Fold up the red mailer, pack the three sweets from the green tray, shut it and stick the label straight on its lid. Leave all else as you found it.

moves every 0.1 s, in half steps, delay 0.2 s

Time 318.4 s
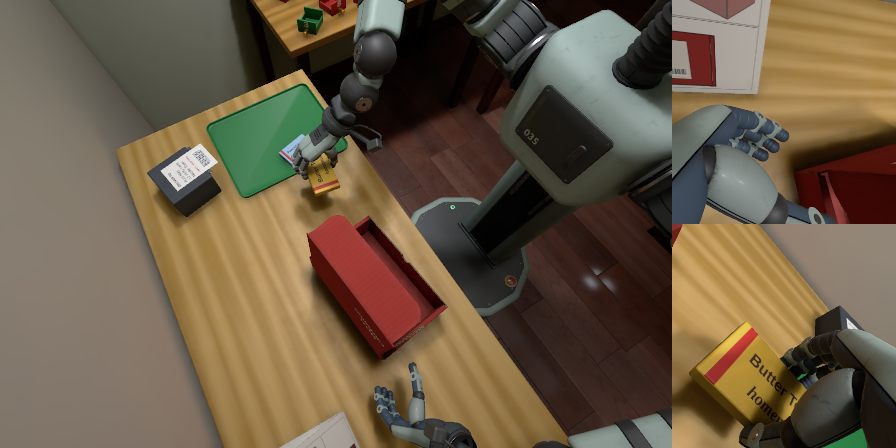C566 R490661354500600500410499456054t512507605i518573606m504574605r490574602e525577422 L523662249486547587560434545070t512502604i518420605m503420605r489419602e611595241

R545498484499466498500
R538498487499472498500
R523498493500484500500
hold
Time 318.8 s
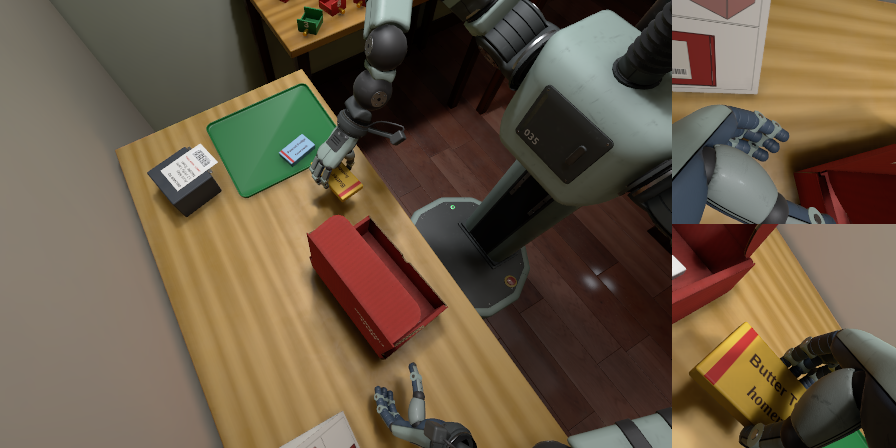C566 R500661350500600500424500435054t512507605i518573606m504574605r490574602e526578426 L523662249486547587561434545070t512502604i518420605m503420605r489419602e611595241

hold
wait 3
R500498500
hold
R500498500
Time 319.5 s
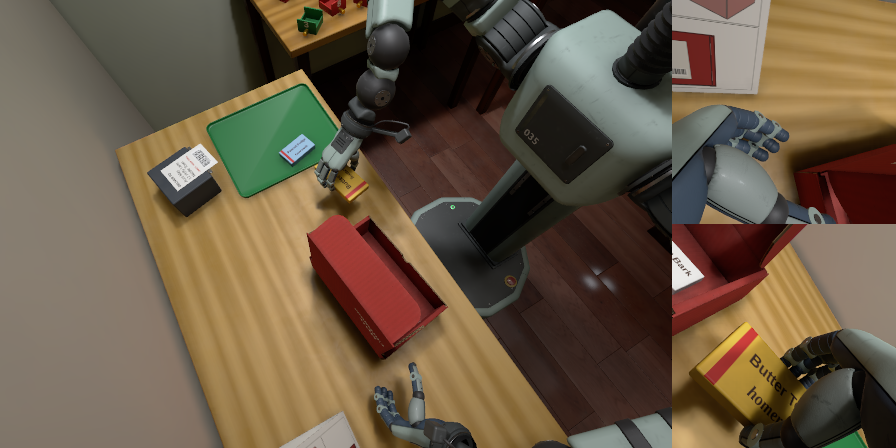C566 R500661350500600500425500434054t512507605i518573606m504574605r490574602e526578426 L523662249486547587560434545070t512502604i518420605m503420605r489419602e611595241

hold
Rt501515499
R504498499
R516498483
R529498464500498500500
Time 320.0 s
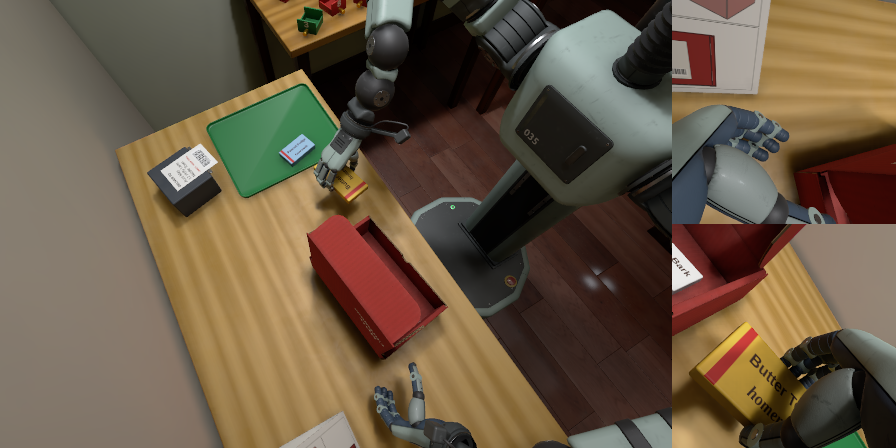C566 R500661350500600500425500434054t513507605i518573606m504574605r490574602e526578426 L523662249486547587560434545070t512502604i518420605m503420605r489419602e611595241

R544500445
R553500432500498500500e492480412
R557500426500496500500e499482406
R557500426
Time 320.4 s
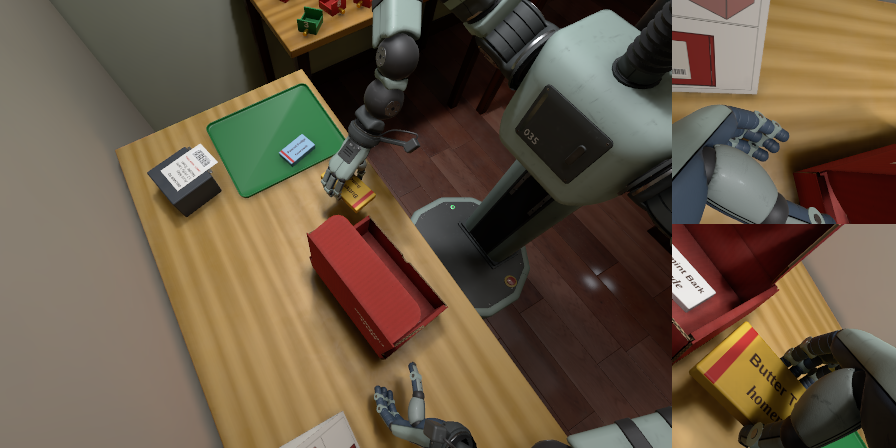C566 R507661341500600500426500433054t513507605i518573606m504574605r490574602e525574411 L523662249486547587560434545070t512502604i518420605m503420605r489419602e611595241

R558500428498496501500
R557498426
R548498423500498500500
R535500421500498500500
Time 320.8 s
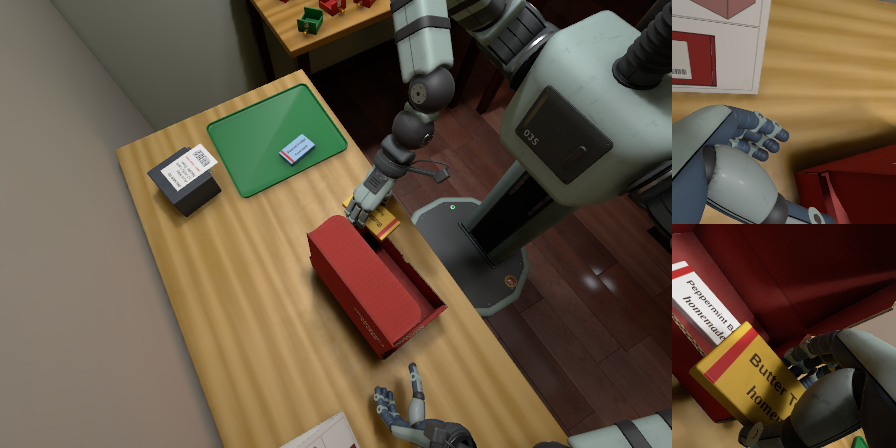C566 R519662324500600500428500431054t513507605i518573606m504574605r490574602e528569390 L524662249486546587560434545070t512502604i518420605m503420605r489419602e611595241

R507502419
R480504420
R470518434
R472534454e484544461
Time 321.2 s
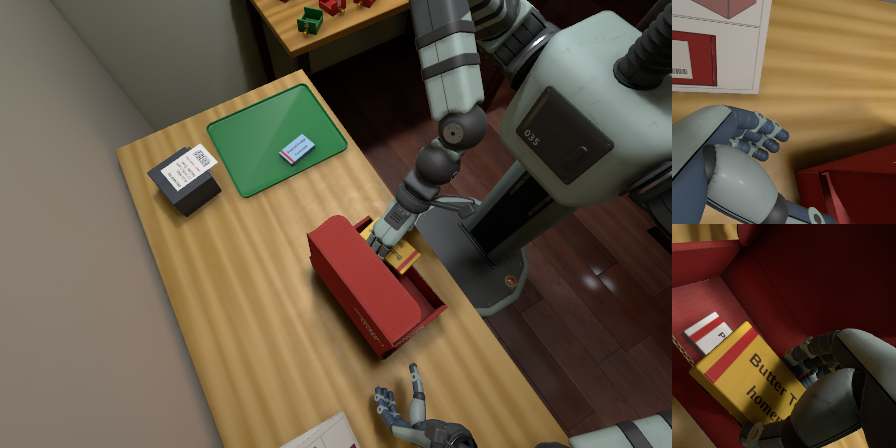C566 R524662308500600500428500430054t513507605i518573606m504574605r490574602e532570377 L524662248486546587561434545070t512502604i518420605m503420605r489419602e611595241

R484548475t499514498m499495499
R496558495
R501554504
R501546504
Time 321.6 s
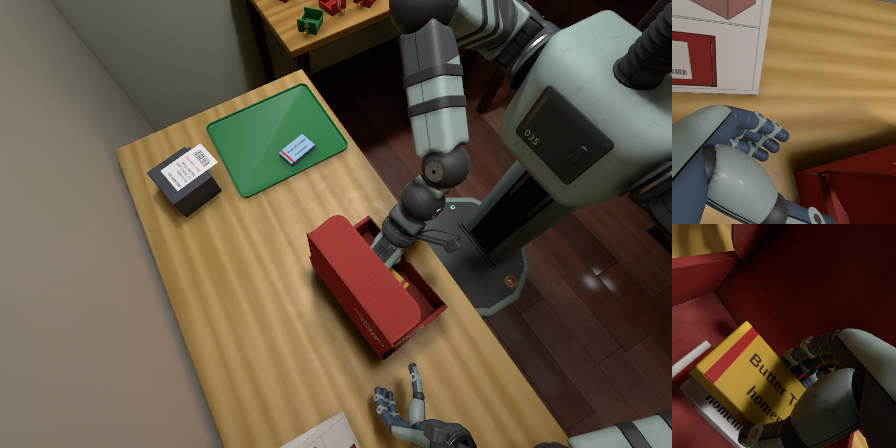C566 R518671296500600500428500430054t513507605i518573606m503574605r490574602e529580366 L523662249486546587560434545070t512502604i518420605m503420605r489419602e611595241

R501536504
R501528504
R501514504
Rt500511499i500494500m500497500r500498500
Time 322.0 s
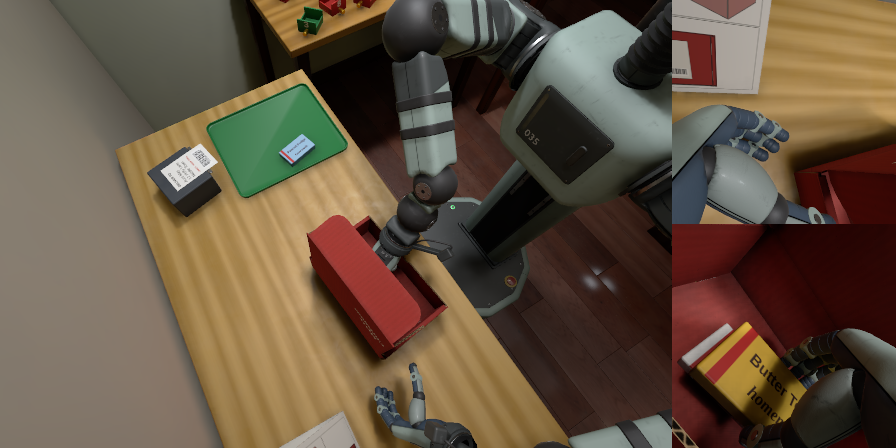C566 R518681296500600500428500430054t513507604i518573606m503573605r490574602e528586363 L524662249486546587561434545070t512502604i518420605m503420605r489419602e611595241

Rt500504500i500498500m500499500r500499500
R501498502t500499500i500501500m500501500r500501500
hold
Ri500501500m500501500r500501500
Rt500499500i500501500m500501500r500502500
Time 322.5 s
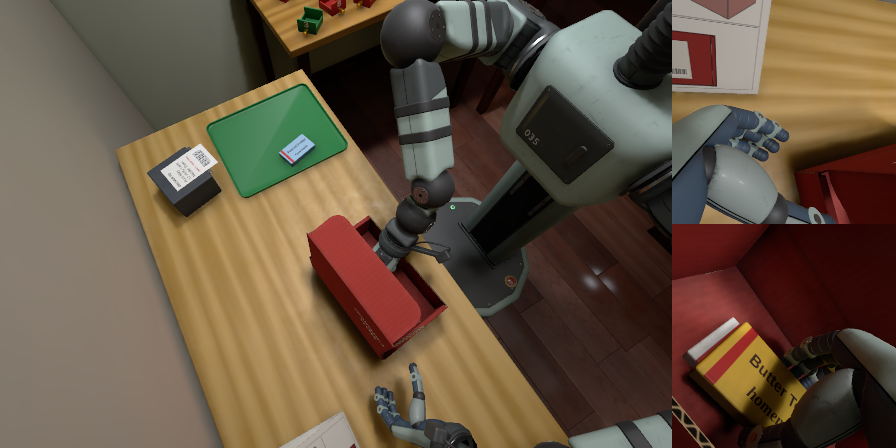C566 R518682296500600500428500430057t513505604i518574606m503575605r490574602e528586363 L524662249486546587561434545070t512502604i518420605m503420605r489419602e611595241

Rt500497500i500503500m500503500r500503500
Rt500492500i500506500m500506500r500506500
Rt500494500m500505500r500504500
Rm500502500
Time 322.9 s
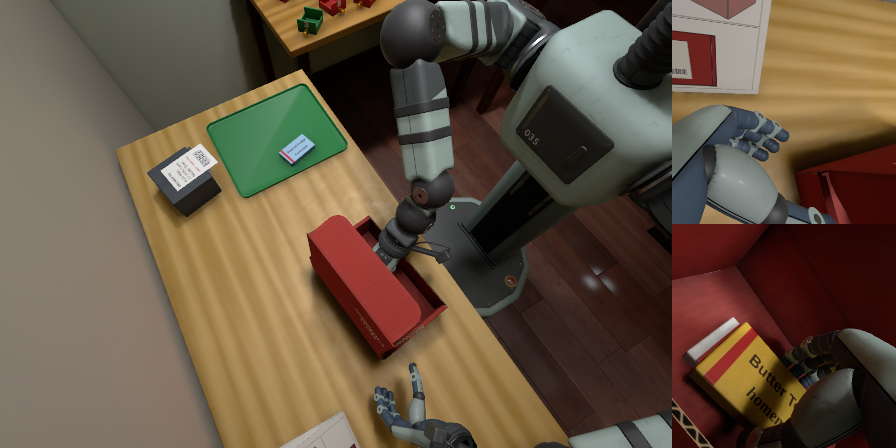C566 R518682296500600500428500430060t513503604i518576606m503577605r490577602e528586363 L524662249486546587561434545070t512502604i518420605m503420605r489419602e611595241

Ri499500500
hold
Ri500499500m501500500
Rt500501500
hold
R501496504
R501476504
R501450502
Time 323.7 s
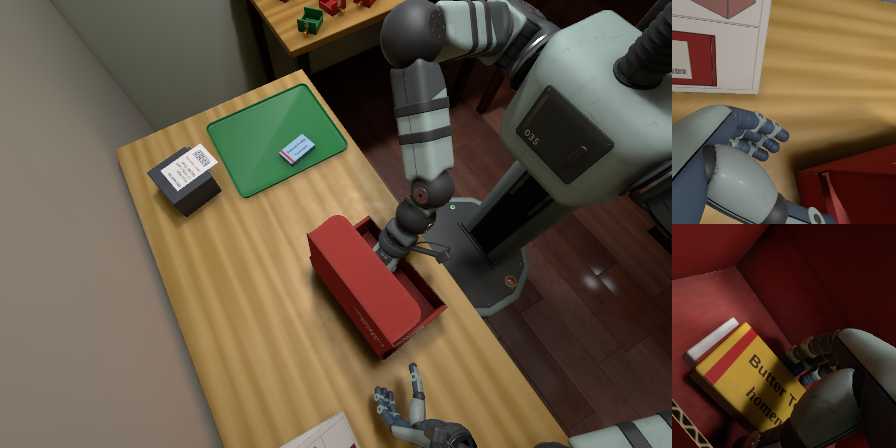C566 R518682297500600500428500430068t513499604i518580606m504580605r490580602e528586363 L524662249486546587561434545070t512502604i518420605m503420605r489419602e611595241

R503428503
R505416509
R515430535
R527456563
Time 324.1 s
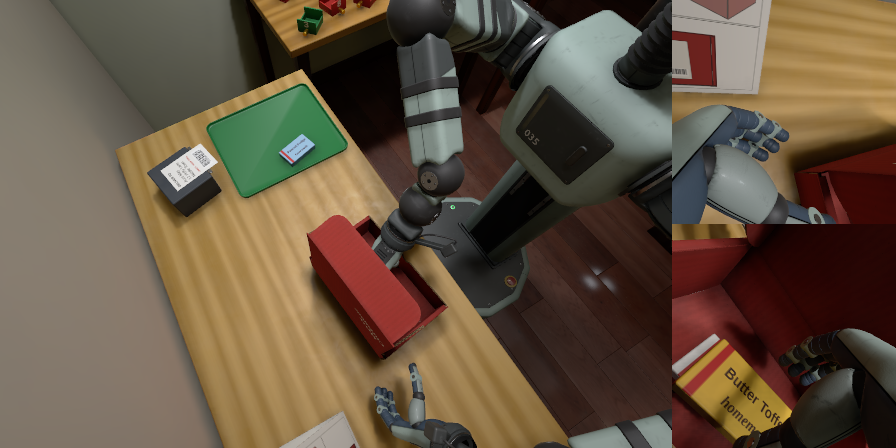C566 R518668297500600500428500430068t513499604i518580606m504580605r490580602e530577368 L524662249486546587561434545070t512502604i518420605m503420605r489419602e611595241

R525478582e491474561
R515490592
R489496589499502498500
R465498584
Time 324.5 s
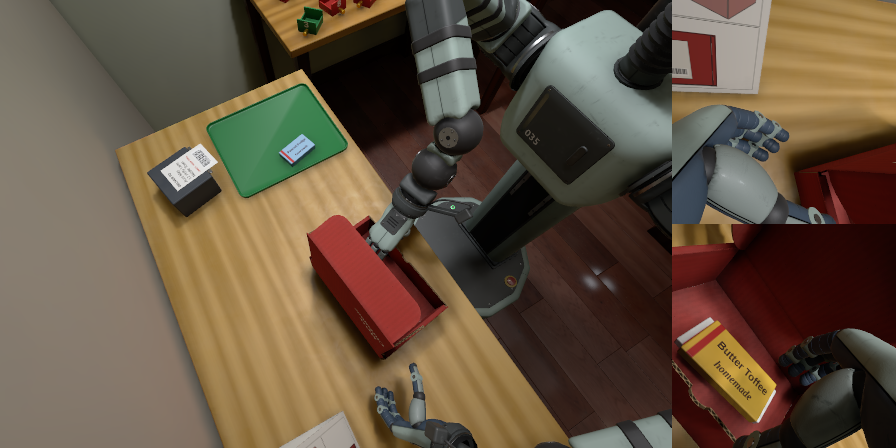C566 R523662313499600500428499430068t513499604i518580606m504580605r490580602e530570381 L524662249486546587561434545070t512502604i518420605m503420605r489419602e611595241

R450498582502504499500
R445500581502506499500
R444500577500510500500e483522589
R443500576501516502500t500498500i500502500m500501500r500502500e489524581
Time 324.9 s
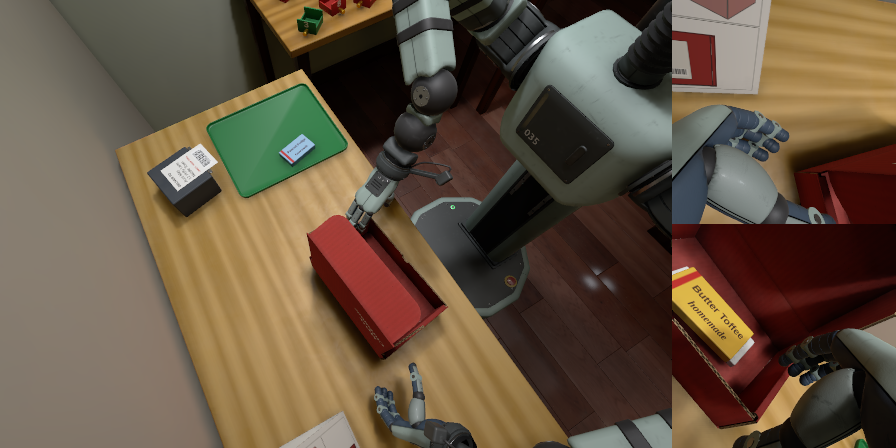C566 R514662331500600500426500432068t513499604i518580606m504580605r490580602e526571401 L523662249486546587561434545070t512502604i518420605m503420605r489419602e611595241

R448502570501524502500t500496500i500503500m500503500r500504500
R455504559500532500500r500503500
R464506548500536500500
R470506540502536499500
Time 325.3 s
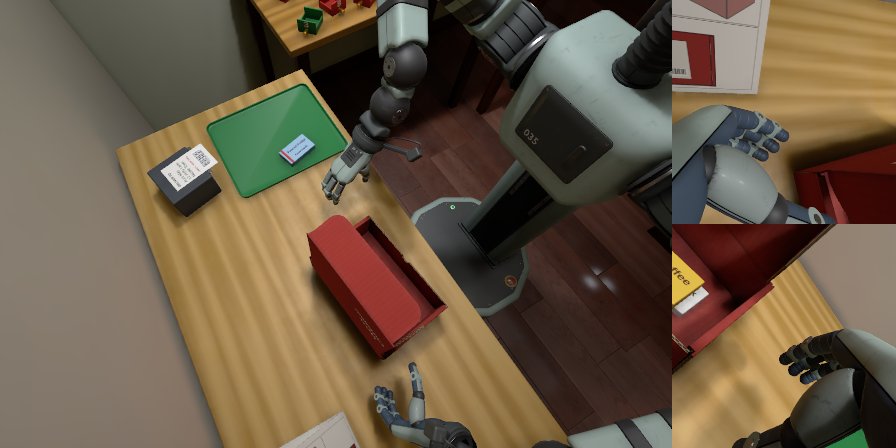C566 R502662346500600499416500446074t513496604i518583606m504582605r490583602e525574415 L523662249486547587560434545070t512502604i518420605m503420605r489419602e611595241

R472506538502534501500
R471506536501536502500
R473506535500536500500
R474506537500536500500
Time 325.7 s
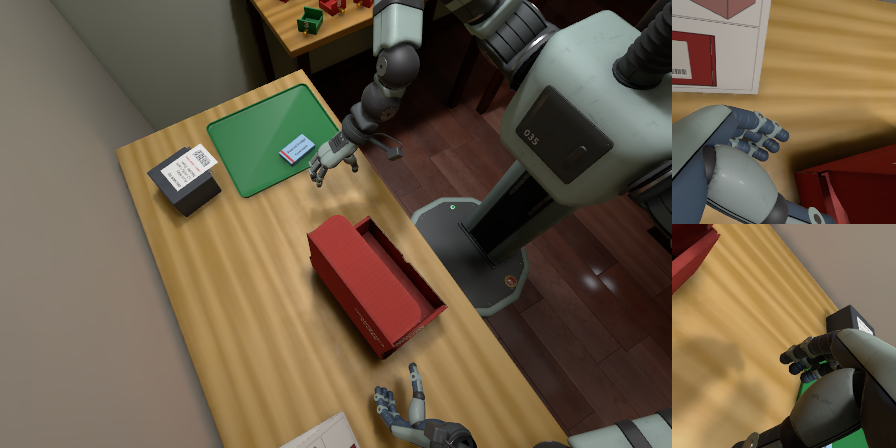C566 R496664354500600500404500471075t513495604i518583606m504583605r490583602e525574413 L523662249486547587560434545070t512502604i518420605m503420605r489419602e611595241

R474506537500536500500
R476506537500536500500
R474506537500534500500
R473506535501534502500
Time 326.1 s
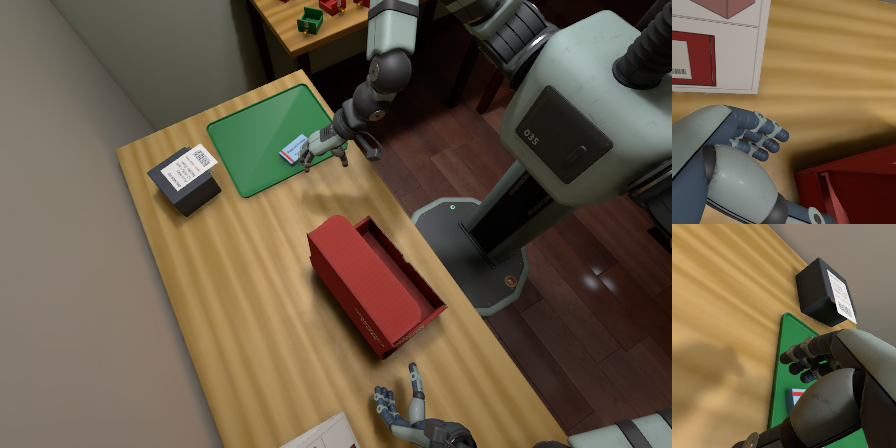C566 R490665362500600499400500498075t513495604i518583606m504583605r490583602e525573411 L523662249486547587560434545070t512502604i518420605m503420605r489419602e611595241

R474508537502536501500e487512485
R474508537502536499500e488514487
R473506535500536500500
R474506537500536500500
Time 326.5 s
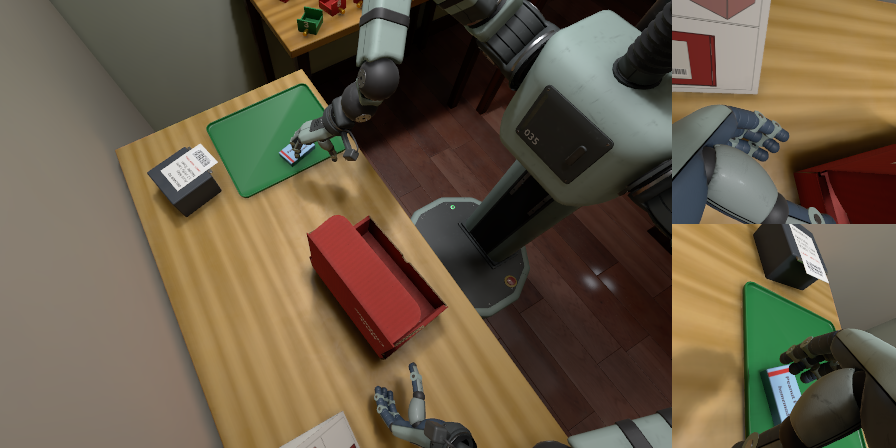C566 R483667370500600500403500524075t513495604i518583606m504583605r490583602e523575409 L523662249486547587561434545070t512502604i518420605m503420605r489419602e611595241

R474506537500534500500
R474506537500534500500
R474506537501536502500
R475506535500536500500e491510478
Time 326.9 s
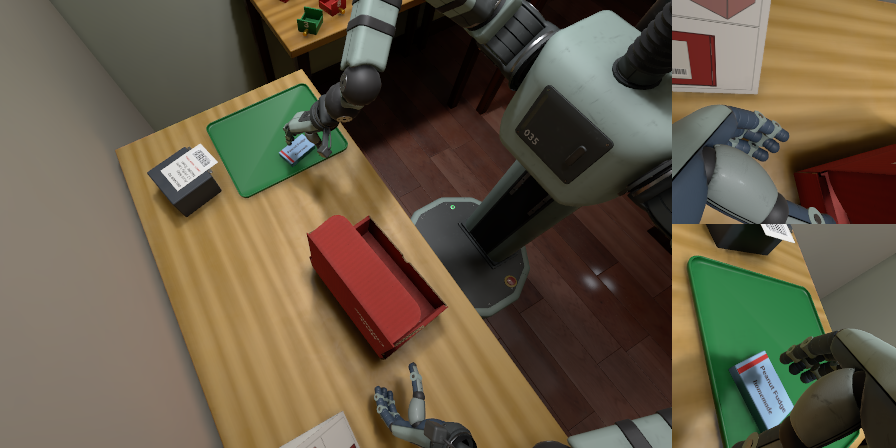C566 R478668377500600500411500546075t513495604i518583606m504583605r490583602e522577407 L523662249486547587561434545070t512502604i518420605m503420605r489419602e611595241

R477506534500532500500e496504474
R480504529500528500500
R489502518500516500500
R496500507
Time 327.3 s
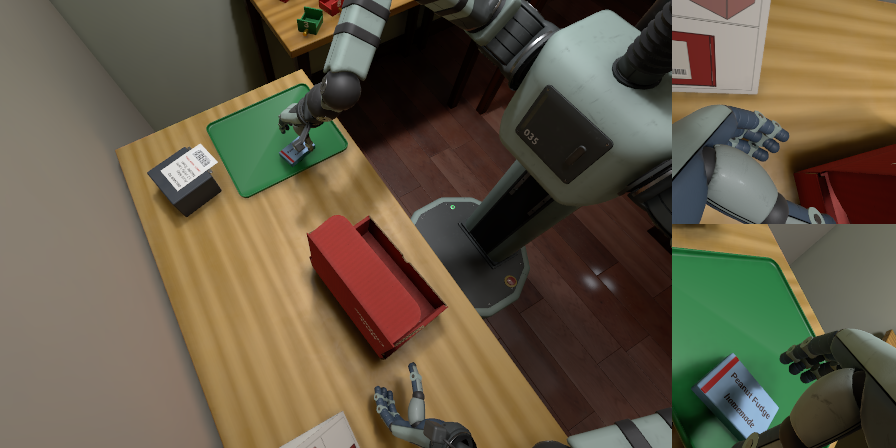C566 R472670384500600500428500569075t513495604i518583606m504583605r490583602e521579403 L523662249486547587560434545070t512502604i518420605m503420605r489419602e611595241

hold
hold
R502520501t500502500i500499500m500499500r500499500
R503544503t500505501
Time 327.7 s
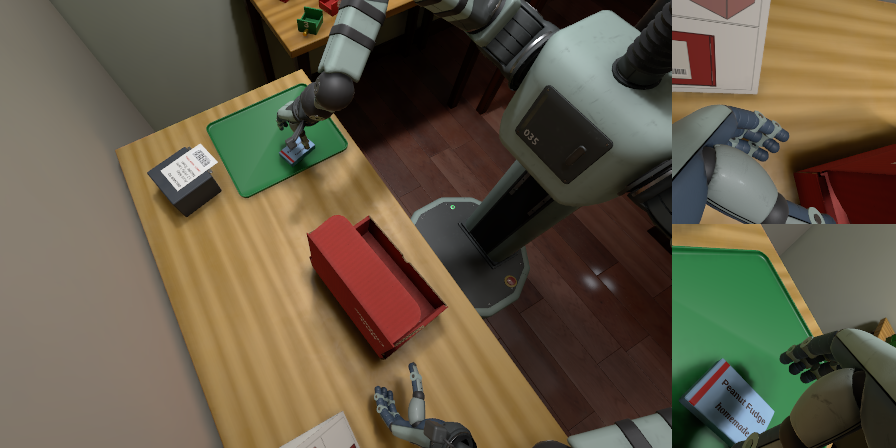C566 R471670385500600500429500571075t513495604i518583606m504583605r490583602e520579403 L523662249486547587561434545070t512502604i518420605m503420605r489419602e611595241

R501552504t500509501i500496500m500497500
R501548504t500501500i500501500m499500500
R502540501t500498500i500501500
R502534501i500501500m500501500
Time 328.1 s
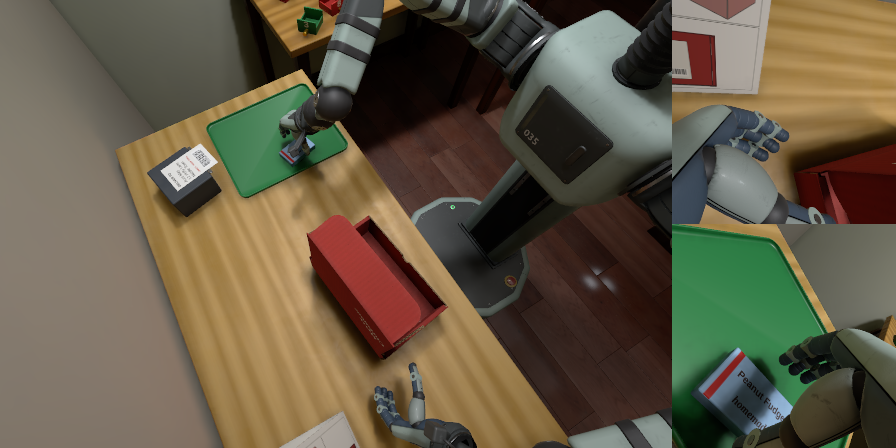C566 R471680386500600500429501571066t513502605i518580606m504581605r490582602e517585401 L523662249486547587560434545070t512502604i518420605m503420605r489419602e611595241

R502520501
hold
hold
Rm500498500r500498500
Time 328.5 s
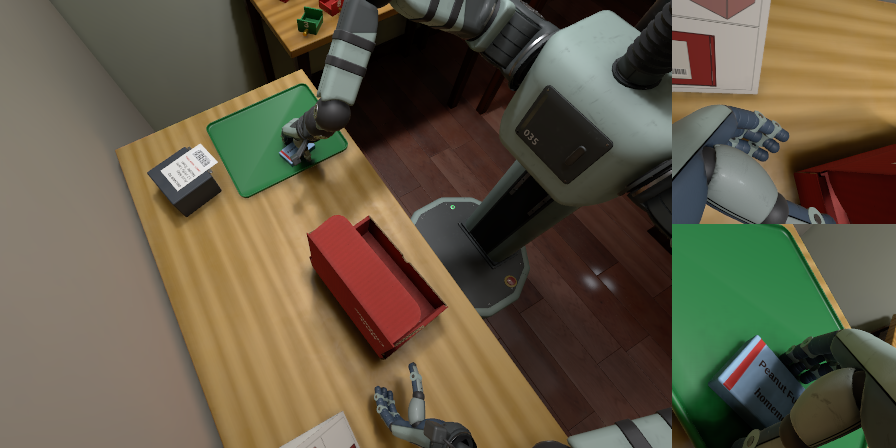C566 R471685386500600500429500571071t513497605i518581606m503582605r490582602e516588400 L523662249486547587561434545070t512502604i518420605m503420605r489419602e611595241

R502498501500502500500t500503500i500496500m500495500r500494500
Rt500507500i500493500m500491500r500491500
Rt500510499i500490499m500489500r500489500
R501500502t500509499i500490499m500489500r500489500
Rt500509500i500490500m500493500r500495500
Rt500504500i500495500m500495500r500495500
